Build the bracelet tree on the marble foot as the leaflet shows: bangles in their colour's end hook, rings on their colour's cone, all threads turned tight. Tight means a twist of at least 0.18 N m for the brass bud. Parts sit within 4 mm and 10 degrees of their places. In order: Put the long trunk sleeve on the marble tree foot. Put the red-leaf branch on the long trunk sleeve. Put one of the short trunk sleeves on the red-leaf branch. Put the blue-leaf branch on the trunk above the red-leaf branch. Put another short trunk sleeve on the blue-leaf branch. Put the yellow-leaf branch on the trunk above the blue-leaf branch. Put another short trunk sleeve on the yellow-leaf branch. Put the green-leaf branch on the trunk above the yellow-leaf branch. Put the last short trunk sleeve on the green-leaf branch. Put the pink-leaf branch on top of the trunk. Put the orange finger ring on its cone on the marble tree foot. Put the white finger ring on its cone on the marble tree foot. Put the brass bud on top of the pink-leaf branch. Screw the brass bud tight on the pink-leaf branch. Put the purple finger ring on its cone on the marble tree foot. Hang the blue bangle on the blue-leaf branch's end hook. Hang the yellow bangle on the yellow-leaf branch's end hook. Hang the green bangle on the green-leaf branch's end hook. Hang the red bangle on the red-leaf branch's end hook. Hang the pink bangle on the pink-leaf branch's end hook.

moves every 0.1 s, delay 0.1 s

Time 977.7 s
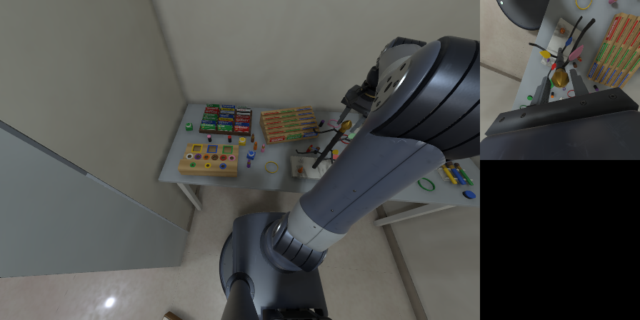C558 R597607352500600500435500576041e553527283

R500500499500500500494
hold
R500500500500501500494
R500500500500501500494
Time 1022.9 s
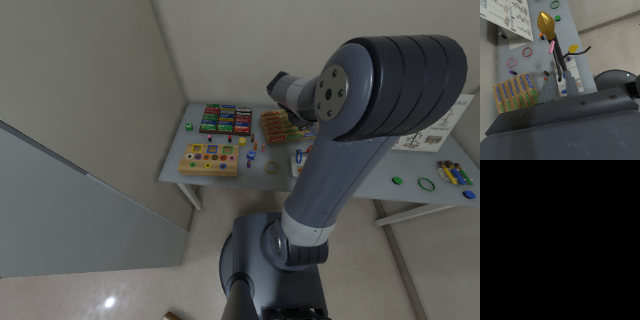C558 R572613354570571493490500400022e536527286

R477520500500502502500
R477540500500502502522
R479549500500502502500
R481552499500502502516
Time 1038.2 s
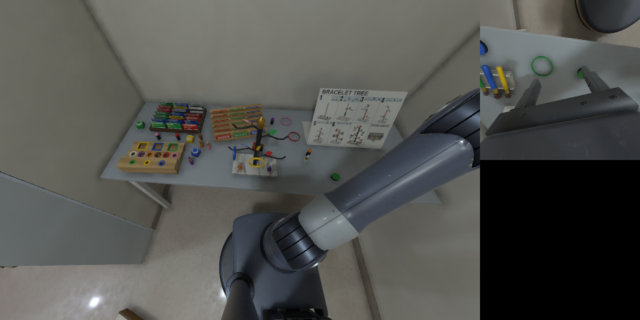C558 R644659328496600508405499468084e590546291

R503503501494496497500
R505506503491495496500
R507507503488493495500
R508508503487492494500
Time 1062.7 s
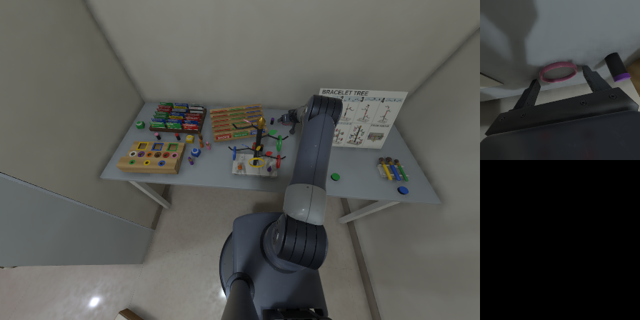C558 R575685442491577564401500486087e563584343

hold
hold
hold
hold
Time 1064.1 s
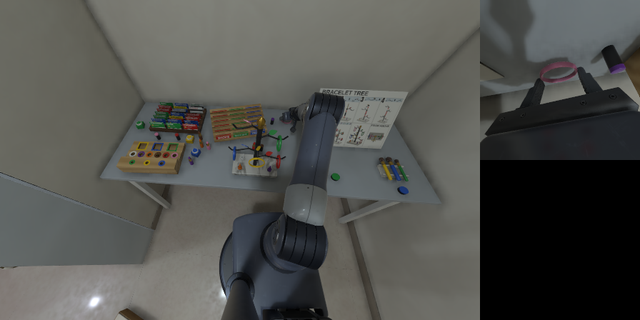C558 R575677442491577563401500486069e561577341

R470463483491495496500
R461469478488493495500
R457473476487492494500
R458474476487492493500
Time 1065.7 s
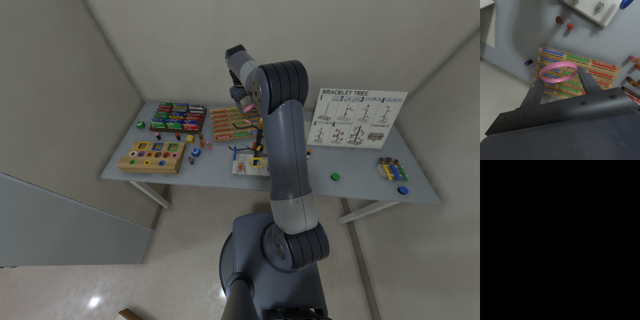C558 R508629405522597505425521437069e520551323

R469477461492490488500
R471479459492489487500
R473480458493489487500
R473480457493489487500
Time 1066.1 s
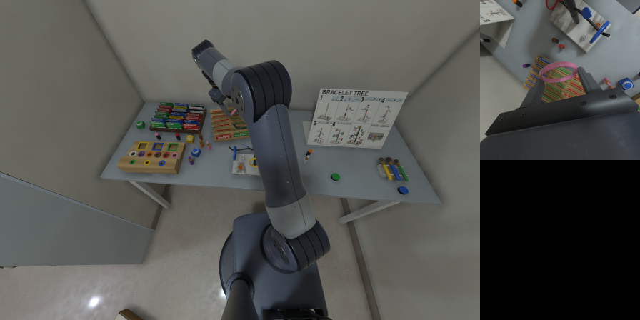C558 R494619388540592499441525423069e510548316

R475480458494490487500
R477482459494489486500
R482485463494488486500
R489490468495489486500
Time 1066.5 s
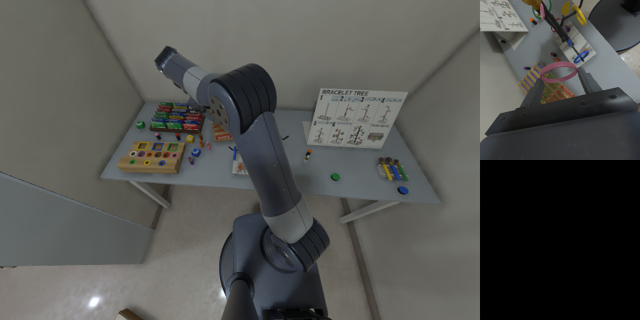C558 R481609368561579500464528411069e499545305

R504500478496489487500
R517510488496489487500
R522514497497491490500
R521514501498494493500
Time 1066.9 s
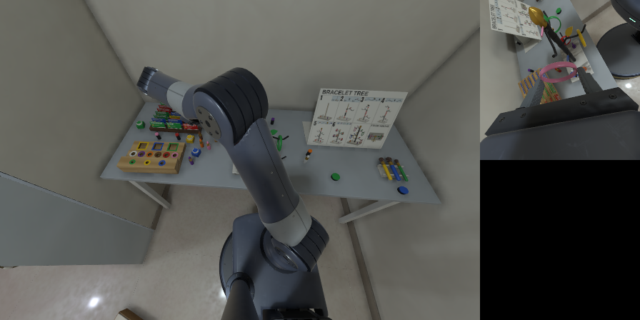C558 R484611360575566507485527405069e498544301

R514508502499497496500
R505503501
hold
R502500499500500500500
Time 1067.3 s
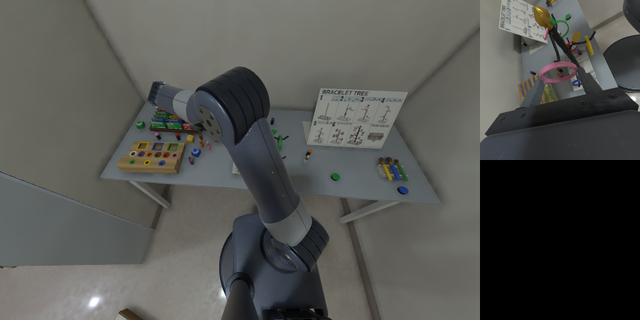C558 R488614361578562509491526404069e498544301

R502499499
hold
hold
hold
R509502499
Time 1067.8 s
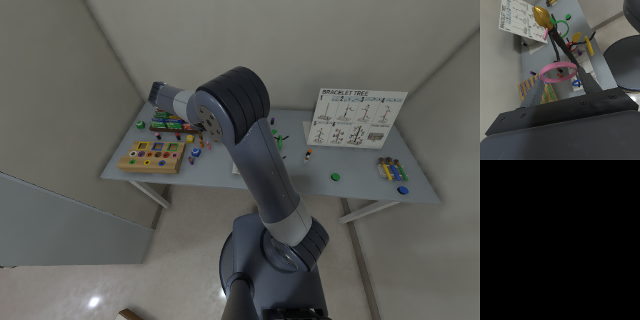C558 R488614361578562509491526404069e498544301

R518505498500500501500
R522509498
R521513498
R518515498
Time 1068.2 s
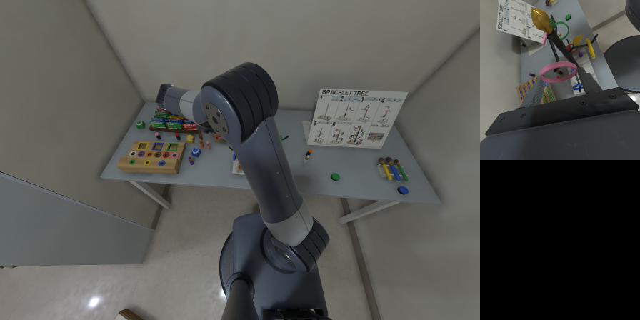C558 R495618360577563509491526404069e502541300

R514515498
R509514499
R505511499
R503506499
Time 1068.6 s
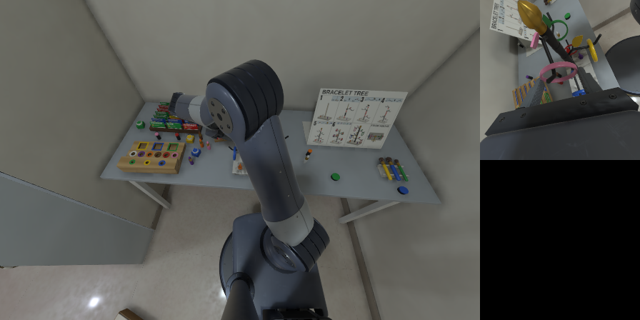C558 R500624360578563509491526404069e503542302

hold
hold
R501500499500500501516
hold
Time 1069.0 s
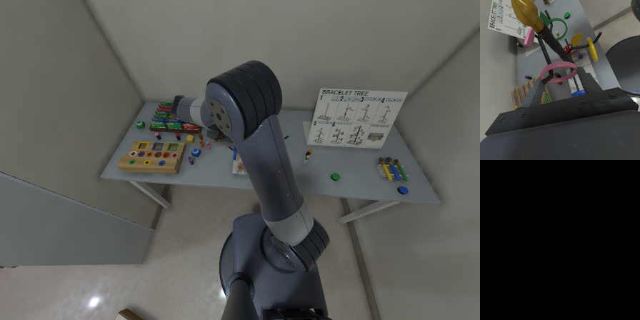C558 R501625360577563509491526404072e503542302

hold
hold
R497495499
R489489498
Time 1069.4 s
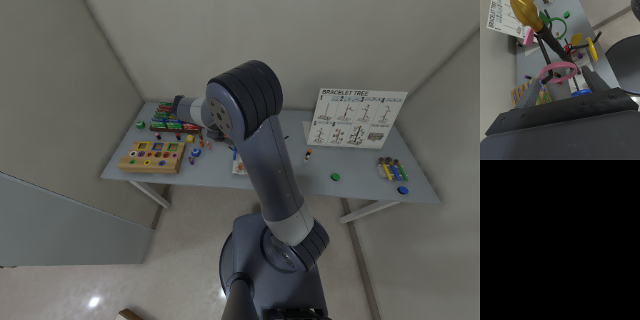C558 R500625359577563509490526404085e503542302

R480483497500500500504
R473477496
R468472495500500500507
R467471495
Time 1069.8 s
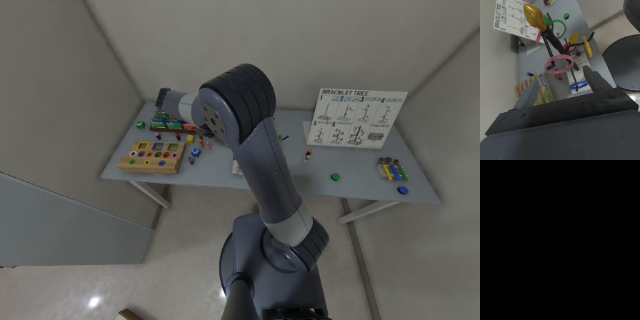C558 R490617358577563509490526404093e500542300

R472475496500500500505
R479482497
R487488497
R495494498
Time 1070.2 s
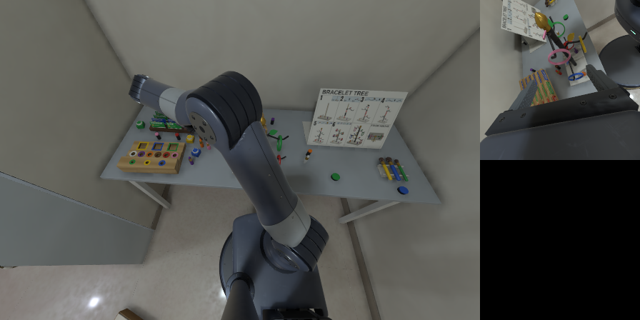C558 R478607357577563509491526404101e495544299

hold
R501499500
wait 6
R502500500
hold
hold
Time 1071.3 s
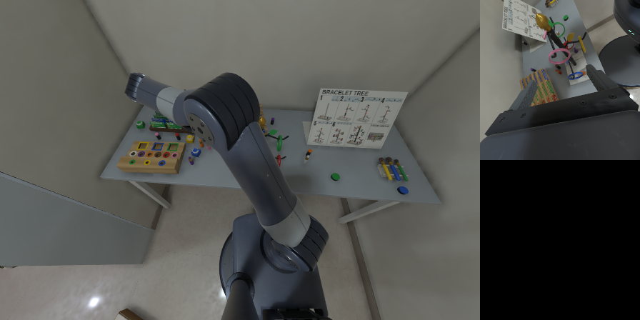C558 R478606357577563509491526404101e495545299

R501499499
hold
hold
hold
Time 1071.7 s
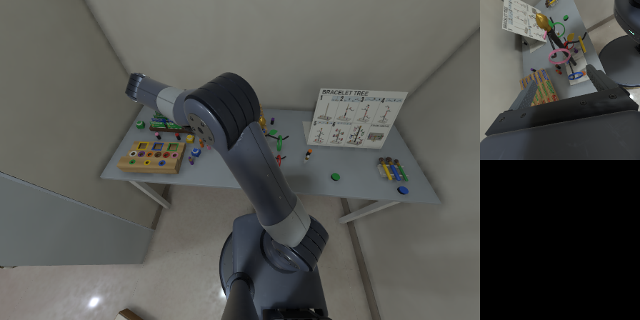C558 R478606357577563509491526404101e495545299

hold
hold
hold
hold
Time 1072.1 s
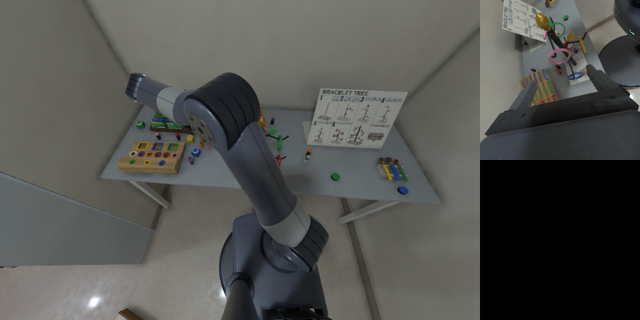C558 R478606357577563509491526404101e495545299

done
